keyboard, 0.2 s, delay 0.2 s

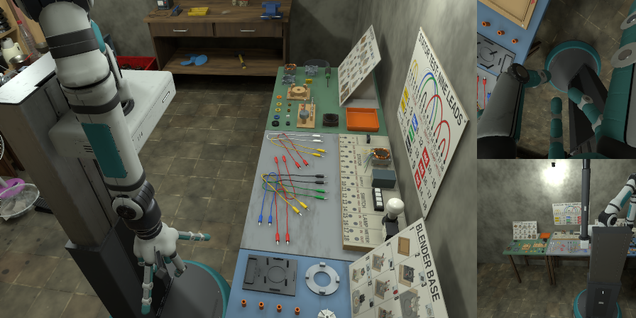R -226 765 484, 10 100 -2, -82 9 57, 36, tips 0 -26 147, 111 -36 131, 15 21 147, -15 21 147, -111 -36 131. Base. Camera 1017, -5 66 75, 100 7 0

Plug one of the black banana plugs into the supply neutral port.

> d40 f4 s1 k3 q18 l1
